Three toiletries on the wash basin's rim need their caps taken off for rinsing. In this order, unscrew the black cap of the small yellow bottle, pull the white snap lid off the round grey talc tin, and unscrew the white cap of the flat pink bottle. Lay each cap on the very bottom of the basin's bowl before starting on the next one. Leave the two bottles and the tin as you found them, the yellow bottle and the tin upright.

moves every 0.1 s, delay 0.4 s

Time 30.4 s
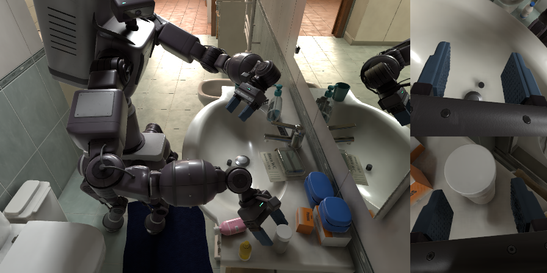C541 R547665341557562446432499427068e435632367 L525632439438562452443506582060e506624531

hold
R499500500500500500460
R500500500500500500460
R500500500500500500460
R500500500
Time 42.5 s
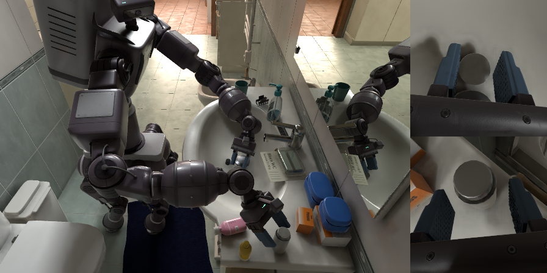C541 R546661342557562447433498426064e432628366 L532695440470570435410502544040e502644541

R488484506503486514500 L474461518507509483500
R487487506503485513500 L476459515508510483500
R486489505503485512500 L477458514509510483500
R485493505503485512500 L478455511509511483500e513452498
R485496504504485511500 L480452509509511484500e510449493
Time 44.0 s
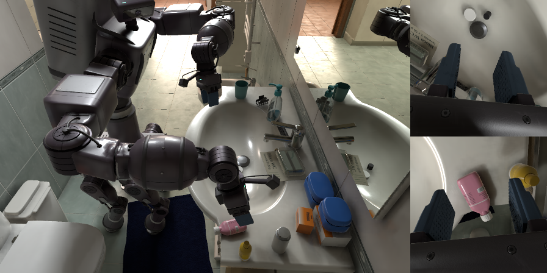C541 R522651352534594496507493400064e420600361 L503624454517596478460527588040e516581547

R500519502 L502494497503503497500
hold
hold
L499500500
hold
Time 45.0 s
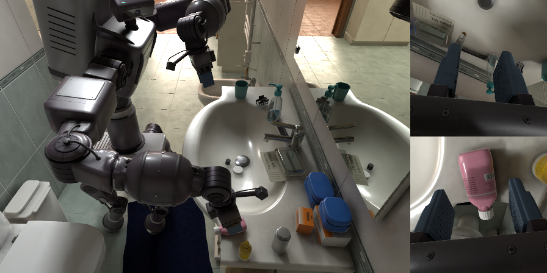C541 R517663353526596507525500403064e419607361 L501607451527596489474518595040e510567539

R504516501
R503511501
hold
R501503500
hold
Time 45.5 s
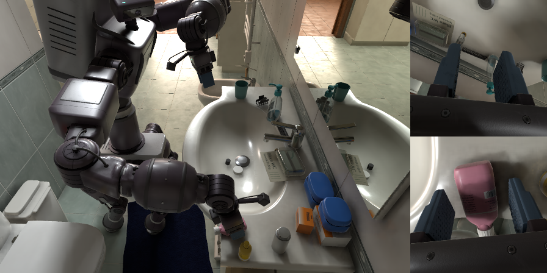C541 R519671353526596507526500404064e422613361 L501607451527596489474518595040e510567539

R500500500500500500464
hold
hold
hold
hold
hold
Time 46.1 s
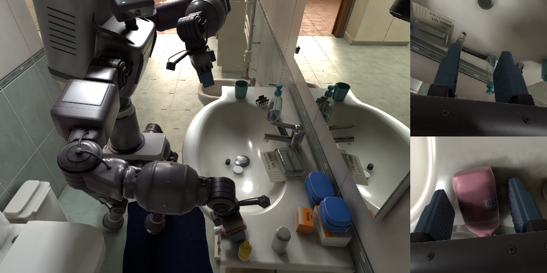C541 R520673353526596507526500404063e423614362 L501607451527596489474518595040e510567539

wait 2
R500493500 L500500500501503500500
R500482501 L500500500503509499500
R498472508502502503500 L500500500506521498500
R494469521505505508500 L500500501510534496500
R492470532508507512500 L500500501513544495500e500498500
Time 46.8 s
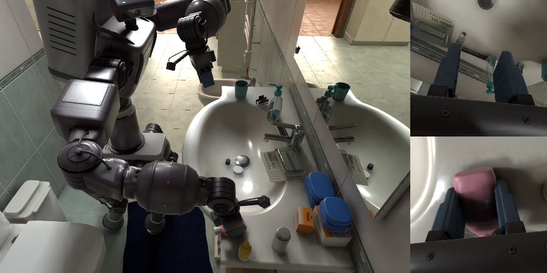C541 R520673354526596507526500404035e423614362 L501607451527596489474518595040e510567539

R491473537509509514500 L500500500514550495500
R490475539510510514500 L500500500515552495500
R491476540509510514500 L500500500515553495500e499499500
R491478541509509515500 L500500500515553494500
R492479541508509516500 L500500500515553494500
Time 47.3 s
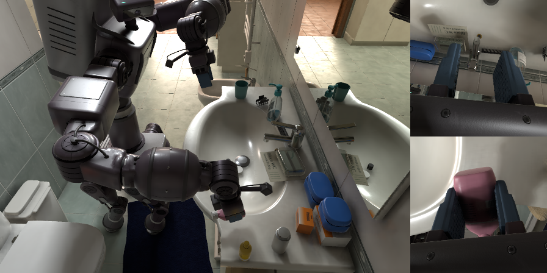C541 R518660363516598513519510402035e424604361 L501607452528596490526503597040e510567539

R492481541508509516500 L500501500515553495500
R493481541507509516500 L501500500515553495500
R493481541507509516500 L500499500515553494500e500498500
R494482542506509517500 L499500500515553494500
R495484542506508517500 L500500500515553494500
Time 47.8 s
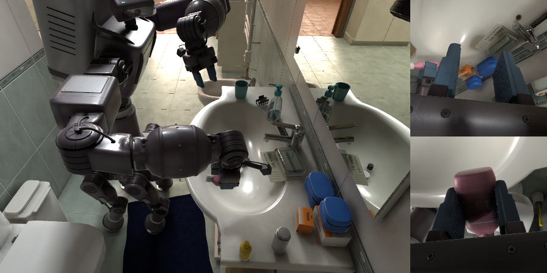C541 R513649383495596526497526404035e430599361 L501607452528596490591478536040e510567539

R496485542505508517500 L501500500515553495500e500499500
R495486542504508517500 L500500500515553495500
R495487543504508518500 L500500500515553494500
R496489543504507518500e525508508 L500500500515553494500
R497490543503507518500e525506509 L500500500515553495500
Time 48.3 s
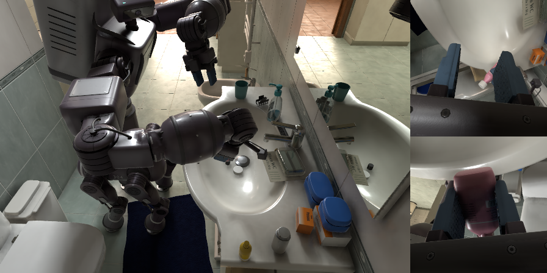C541 R510640404473588539474532409035e440604363 L501607451527596490578471444040e510567539

R497490543502507518500 L500500500515553495500
R497492543502507518500 L499500500515553494500
R499494543502506518500 L501501500515553494500
R500494542502505518500 L500500500515553494500e500498500
R499494538501504516500 L500499500515553495500
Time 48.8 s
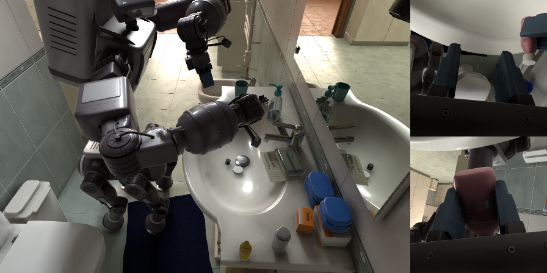C541 R508634425454574548453526415035e452609367 L501607451527596490499490401040e510567539

R499496531501504513500 L500499500515553495500
R500497520501503508500 L500500500512542496500
R500499509 L500501500506523497500
R500499502500500501500 L500500500502507499500
L500500500
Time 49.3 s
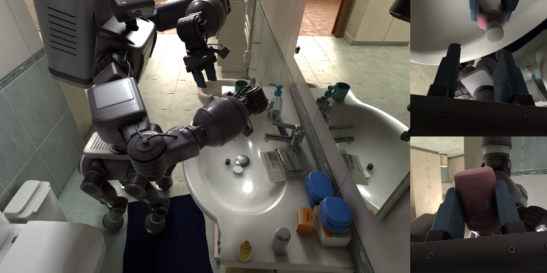C541 R507631446438557555440512421035e464617374 L501607451527596490420516442040e510568539

hold
L500501500
L503506501499500500500
L506513501498500500500e504505506
L509517501497500500500
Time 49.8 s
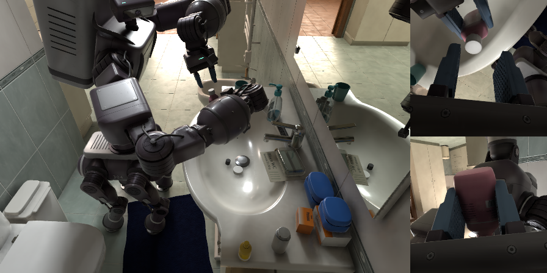C541 R507630450436553556438509422035e466618375 L501607451527596490408523469040e510568539

L507516499
L505514499
L503510499
L502506499
hold
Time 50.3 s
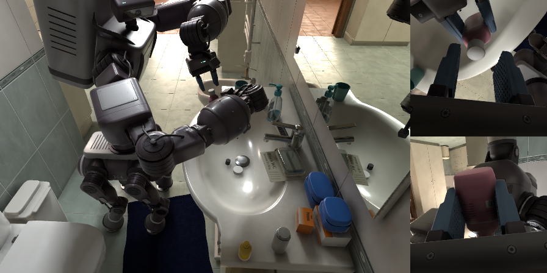C541 R507631450436553556438509422035e466618375 L503612452527595487408522468040e512571541

hold
L500499500499501500460
hold
L500500501500500500500
hold
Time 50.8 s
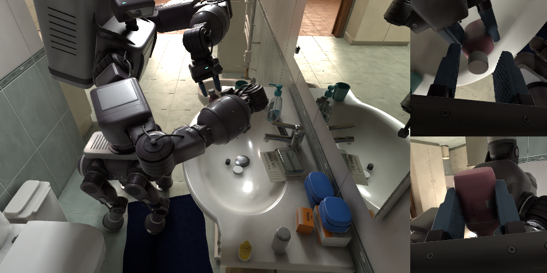C541 R507630450436553556438509422035e466618375 L505616451527595487408522468040e512573541

hold
hold
L500500500500499500500
L500500500499495500500
L500500500497489501500
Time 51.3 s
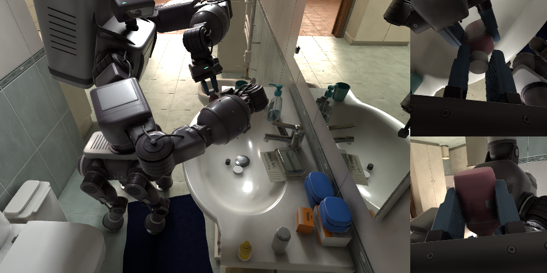C541 R507631450437553556438509422035e466618375 L505616451527595486408522469021e512573541

L500500500494478503500
L500500500491467505500
L499500500488457506500
L499500500486450507500e500501500
R500500500500501500500 L499499500485447508500
L499499500484447508500
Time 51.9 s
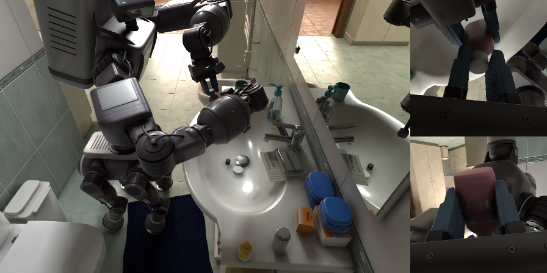C541 R507631450436553556439509421035e466618375 L505616451528595487416517449021e512574541

L499499500484447508500
L499499500484447508500e501503500
L499499499484447508500
L498498499484447507500
L499498499484447507500
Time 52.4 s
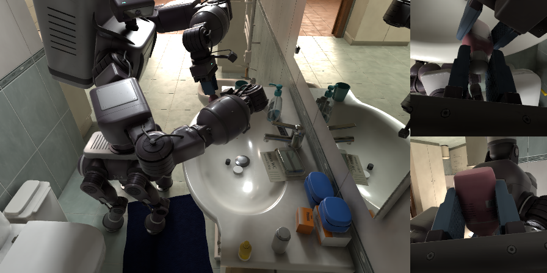C541 R507631450436553556438509422035e465618375 L505616452528595487485491402021e513575541

R501500501 L499499499484447508500e500503500
L499499499483447508500
L499498499484447507500
L499499499484447507500
L499499499484447508500
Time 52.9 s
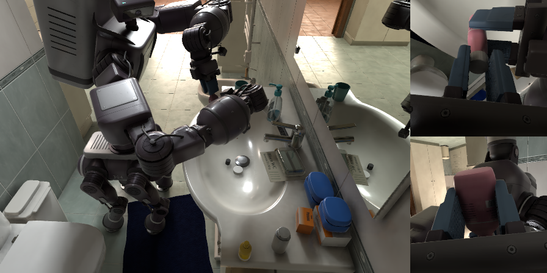C541 R507630449437553556438509422035e465618375 L505616452528595488570471434021e513577540

L499498499484447508500e501505500
L499498499484447508500
L499497498484447508500
L499498499483447508500
L499498499483447507500e501505500
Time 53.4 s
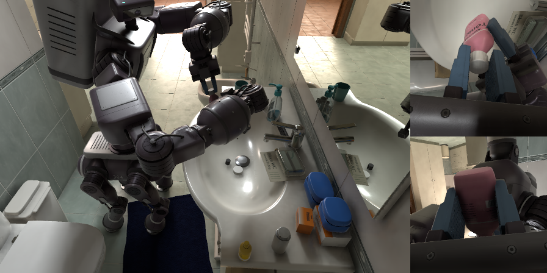C541 R507630449436552556438509422035e466618375 L505616452528595487594476525021e513580540

L499498499484447507500
L499497499484447508500
L500497499483447508500
L500498500483447507500e501508500
L500498499484447507500
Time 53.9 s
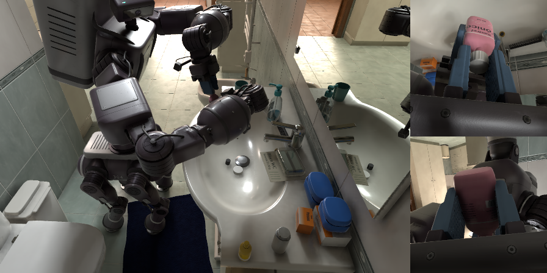C541 R507630450436553556438508422035e466618375 L504615452528595488536501593021e514583539

L499497499484447507500
L499499500486451507500
L500500501490468505500e500505500
L500501500496486502500
L500500500
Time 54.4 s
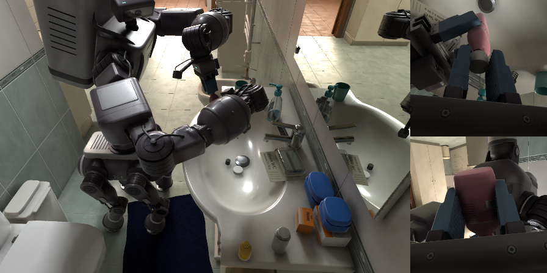C541 R507630450437553556438509422035e466618375 L504614451528595487447527581021e514588539

hold
hold
hold
L497488503500501500500
L496480506501502500500
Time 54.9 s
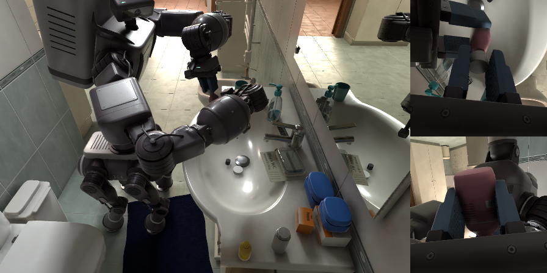C541 R507630450437553556438509422035e465618375 L504614451528595487420531552021e514589538

L503484513503508501500
R500500499 L511498518505514502500
R501501495499500498500 L519510522507518502500
R501501489499499496500 L520515522507519502500
R500501476498498491500 L518519519507520502500
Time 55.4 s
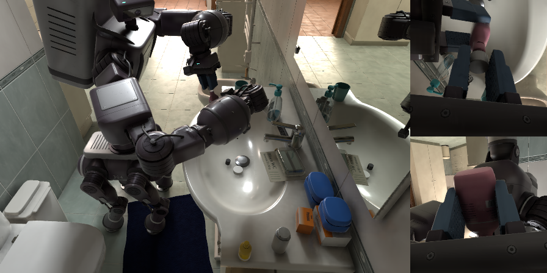C541 R507630450437553556438509422035e466618375 L503609453527595487421530554021e514586540

R500503464497498487500 L517522517506520503500
R501506453495497483500 L517526514506519503500
R502508448495496481500 L516528513506519503500
R503509447494495481500 L515531511506520503500
R504511447494495481500 L514533509505520503500
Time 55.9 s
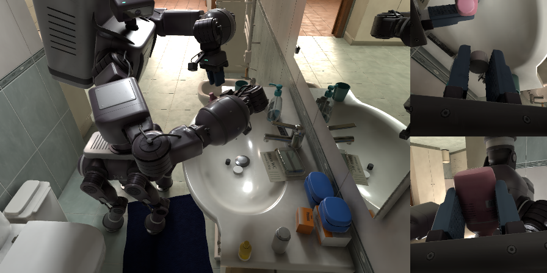C541 R507631443441559554440512421035e460614372 L512615463520597490442520579021e518592551

R505513448493494481500 L513536507504520503500e502516509
R506514448493494481500 L512539505504520503500
R506515448492494481500 L512542503504520504500
R506516448492494482500 L510545500504520504500
R507518449491494482500 L509548498504520504500
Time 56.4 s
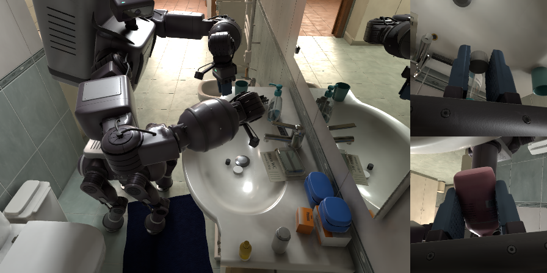C541 R509636417460580544452523415035e445603365 L519631469512599494471509595021e519601557

R508520449491493482500 L508550496503520504500
R509522450490493482500 L507553495503520504500
R509523450490493483500 L507555493502520504500e492523487
R510524451490493483500 L505557491502520504500e490523483
R510525451489493483500 L504557489502519504500e488525479
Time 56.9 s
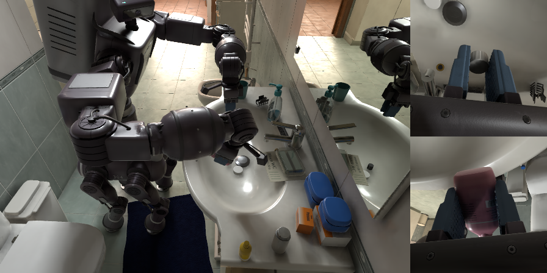C541 R512644391484595528469523408035e433591362 L525653470503600499506501600021e518612556

R511528452489493484500 L503558487502518504500e485528476
R511530453489493485500 L503558488501516504500e482527474
R510533460490495487500 L502554490500513503500e482525477
R508535470492496489500 L501548493500508501500
R505532485 L500538497500504500500
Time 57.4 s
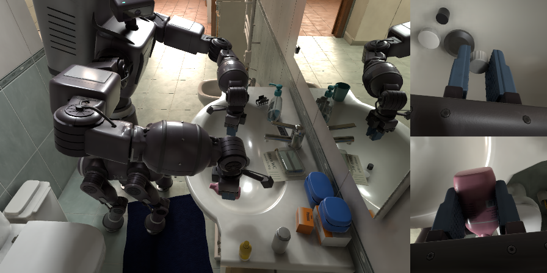C541 R517656366511599510487511401035e428587362 L528682466496600503539499592021e512625546

R503526495 L500527499
R501514501 L500513500
hold
R500503500500500500500
hold
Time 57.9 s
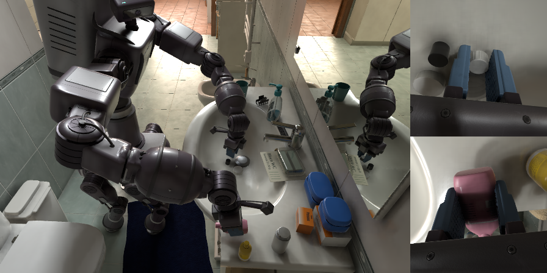C541 R521671350527596499496500400035e427599361 L529706462493600505553500585021e505635537

hold
R501501500 L501501500
hold
hold
hold
L500500500
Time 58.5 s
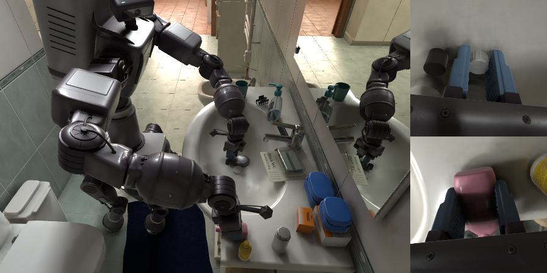C541 R521673351527596499496500400035e427600361 L529707462493600505553500585021e504636537

hold
hold
R500500500
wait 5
R500500500500500500510 L500500500500500500510
L500500500500500500508
hold
hold
hold
hold
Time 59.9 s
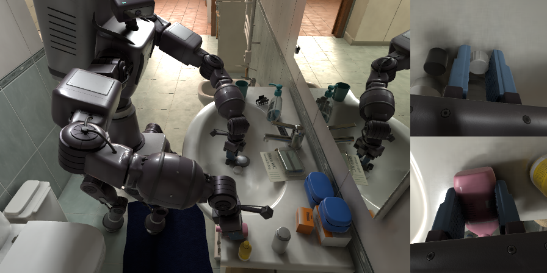C541 R521673350527596499496500400035e427599361 L529707462493600505553500585021e505636537

R499499500 L500496500
R497493500 L500486500
R495485500 L499471501
R494477500 L496457504
R492474502 L494450507500500500540
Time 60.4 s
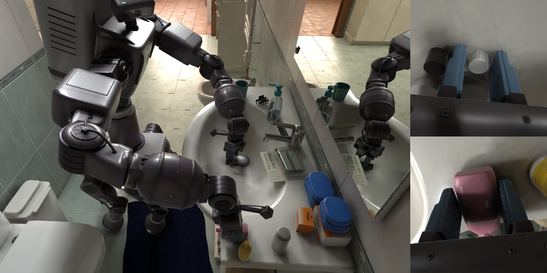C541 R521673350527596499496500400045e427599361 L529706462493600505553500585029e505635538

R491474505 L492451510500500500540e517476520
R489477509500500500525 L490455511500500501540e515477519
R487479514e516429524 L489454513500500501534e513477519
R484479518e513436526 L488450515e512476520
R481480519 L487447516
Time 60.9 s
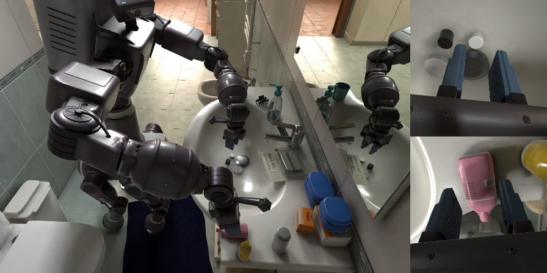C541 R518662351527596499496500400045e426583363 L527686464494600505553500585036e512626545

R481483518 L485447516
R484487516 L487452515
R487490514500500501500 L489459513
R492493509 L493475508
R497497504 L497489503
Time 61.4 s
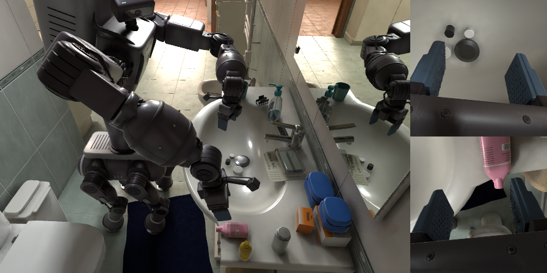C541 R510652360528596498496499400070e431554375 L520661472493600504553500585070e518614555

L500499500
hold
hold
hold
hold
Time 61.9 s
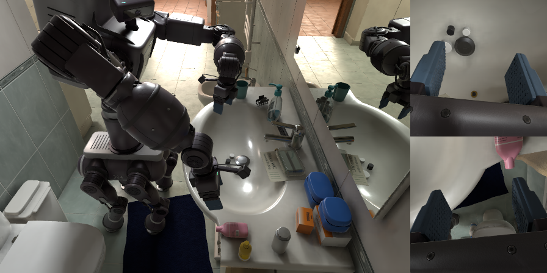C541 R506649364527596498496499400070e430548378 L517649475493600504553500585070e519609559

hold
hold
hold
hold
hold
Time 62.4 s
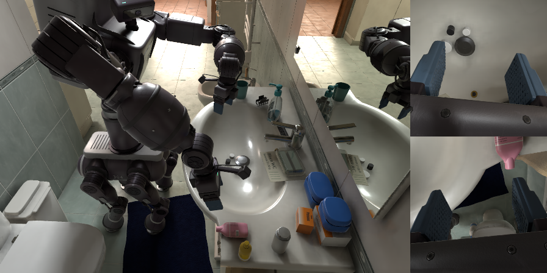C541 R506649364527596498496499400070e430548378 L517649475493600504553500585070e519609559

hold
hold
hold
hold
hold
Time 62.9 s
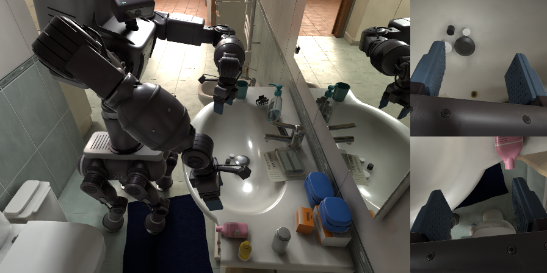C541 R506649364527596498496499400070e430548378 L517649475493600504553500585070e519609559

hold
hold
hold
hold
hold
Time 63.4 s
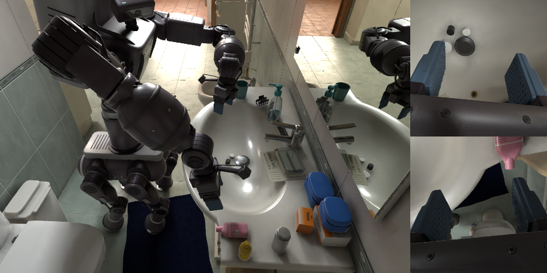C541 R506649364527596498496499400070e430548378 L517649475493600504553500585070e519609559

done
